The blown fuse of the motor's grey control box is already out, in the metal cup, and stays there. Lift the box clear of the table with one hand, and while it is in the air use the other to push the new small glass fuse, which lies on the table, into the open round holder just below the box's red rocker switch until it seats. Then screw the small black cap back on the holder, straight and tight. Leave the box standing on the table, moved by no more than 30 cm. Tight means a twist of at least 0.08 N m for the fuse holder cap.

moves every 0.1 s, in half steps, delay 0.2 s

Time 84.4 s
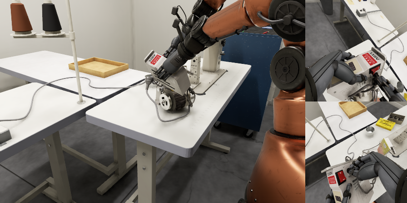C526 R516559468439563452496558581002t513531604i521545605m505546605r492536547e585472419 L516566453480545587562437547048t512490605i517429605m503429605r489428602e571510357

R501498498478522483500
R501500498481520485500
R501500498485514490500
R501498498492508495500
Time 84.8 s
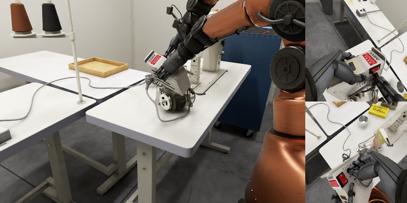C526 R516559468440563452516569571002t511531604i520544605m505547605r492536547e584474421 L516566453480546587562437547048t511490605i517429605m503429605r489428602e571510357

hold
hold
hold
R501498498488512492500t509533481i496485492 Lt508457483m501518496
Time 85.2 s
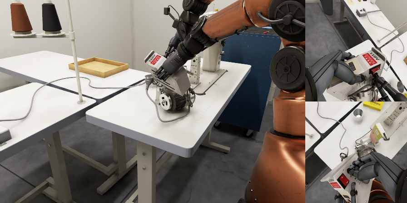C526 R516559468439563452522572566002t510531604i520544605m505547605r492536547e584474422 L516566453480546587562437547048t511490605i517429605m503429605r489428602e571510357

R501498498478522483500
R500498500483518486500
hold
hold
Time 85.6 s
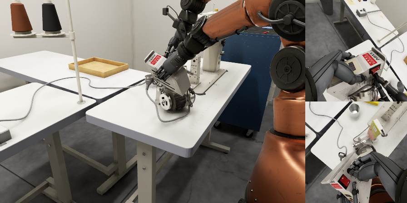C526 R516559468439563452532575558002t510531604i519544605m505548605r492536547e583475423 L516566453480546587562437547048t511490604i517429605m503429605r489428602e571510357

R502498497499500502500
hold
hold
R501498498490510493500
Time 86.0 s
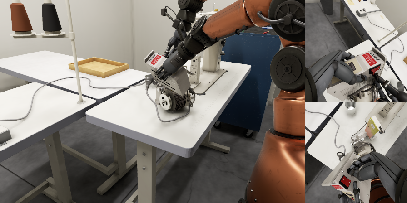C526 R516559468439563452535576555002t510531604i519544605m505548605r492536547e582476424 L516566453480546587562437547048t511490604i517429605m503429605r489428602e571509357

R501498498480518487500
R501498498485514490500t512533481 Lt509457483r500508499
hold
hold
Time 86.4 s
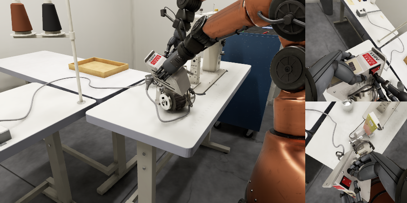C526 R516559468439563451543578546002t509531604i519544605m505548605r492536547e581477426 L516566453480546587562437547048t511490604i517429605m503429605r489428602e571509357

hold
hold
R501500496488512492500t498524485i498487493m499483490
R499498497479522484500t497520487i498484492m499492495
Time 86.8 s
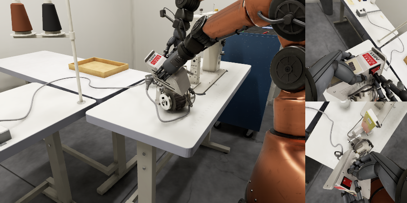C526 R516559468439563451544578545000t521542600i518543604m505542603r492536547e581477427 L516566453480545587562437547048t513490604i517429605m503429605r489428602e571509357

R498496499484516487500m500497498
Rt497520487m500500501
Ri496481491
Rm500499500
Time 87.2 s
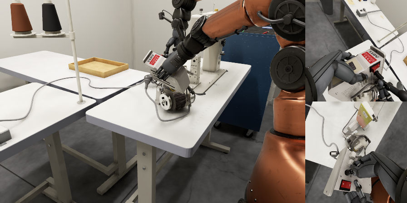C526 R516559468439563451554578532000t521543600i519546605m504531597r492536547e579479429 L516566453480545587561437547048t516490604i517428605m503429605r489429602e571509357

Rt497520487
Lt503457483r501508499
R501498498r500501500
Rt496520487
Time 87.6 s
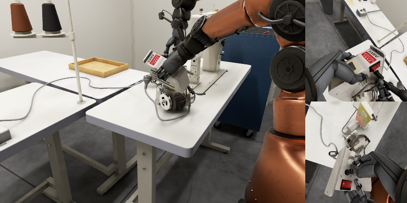C526 R516559468439563451555578531000t522543600i520547606m504531597r492536547e579479429 L516566453480545587561437547048t516489604i517428605m503429605r489429602e571510357

hold
Lt503458484
hold
R503496499t497517490i496482492m500502501r500499501
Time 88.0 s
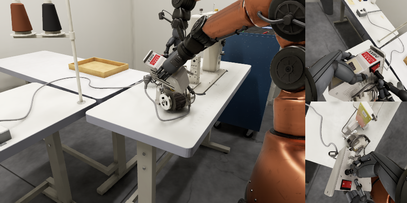C526 R516559468439563451555578531000t521544599i520547606m504530597r492537547e579479429 L516566453479545587561437548048t515490604i517428605m503429605r489429602e571510357

R504494501t494502498i498493497m501511505r500498504
R507490504t492485503i500505500m501517507r500498506
R512486508t491478504i502510501m502521508r500500506 Lt502457484
R513484509t491477504m501522507r500499505
R511488505t492478504i501507501m500513503
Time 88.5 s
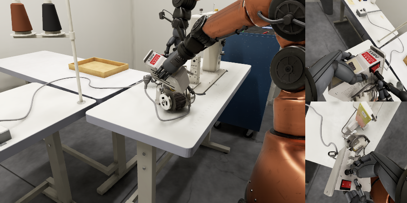C526 R517558468439563451555578531000t521541599i519547605m505540601r492535551e579479429 L516566453480545587562437547048t515490604i517429605m503429605r489429602e571509357

R508492503t498493501m500505501r500499502
R504496501t500500501i500500499 Lm501518496r500508500
Rt501503500
hold
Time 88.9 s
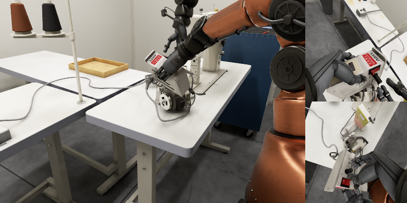C526 R519556470439563451554578532025t512519604i520557607m505556606r492534555e580479429 L516566453480545587562437547048t509490604i517429605m503429605r489428602e571510357

Lt509457484
Rt500501501i500499500
hold
hold
